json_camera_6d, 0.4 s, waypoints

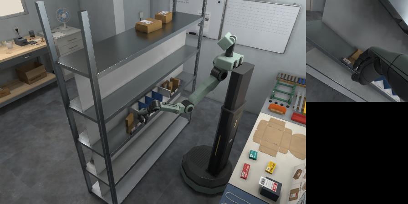R -83 173 1960, 3 77 63, -83 -33 45, 16, tips 19 38 149, 31 74 150, 8 74 150, -13 48 80. Base. Camera 1440, 1 -81 -58
{"arm": {"position": [-0.083, 0.173, 1.960], "rotation": [-0.560, 0.538, -0.630, -0.828, -0.334, 0.451], "gripper": 0.016, "thumb": [0.019, 0.038, 0.149], "index": [0.031, 0.074, 0.150], "middle": [0.008, 0.074, 0.150], "ring": [-0.013, 0.048, 0.080]}, "base": [0.000, 0.000, 0.000]}

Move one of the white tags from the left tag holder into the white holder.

{"arm": {"position": [-0.084, 0.226, 1.998], "rotation": [-0.561, 0.537, -0.630, -0.828, -0.335, 0.450], "gripper": 0.016, "thumb": [0.019, 0.038, 0.149], "index": [0.031, 0.074, 0.150], "middle": [0.008, 0.073, 0.150], "ring": [-0.013, 0.048, 0.080]}, "base": [0.000, 0.000, 0.000]}
